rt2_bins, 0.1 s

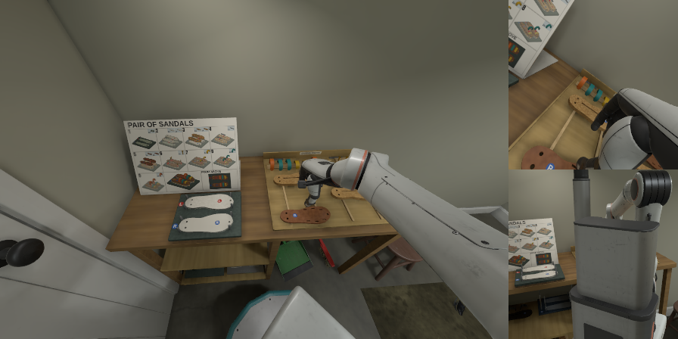R 400 328 885, -1 2 -100, 69 73 1, 36, tips 21 26 177, 21 106 178, 9 62 105, -14 57 94, -30 56 84. Base. Head 43 46. Camera -1 212 1395, 51 47 -72, 68 -73 0

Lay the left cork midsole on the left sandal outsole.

0 144 118 128 128 128 127 187 128 128 128 128 128 128 128 128 128 128 128 128 128 128 128 128 128 128 128 128
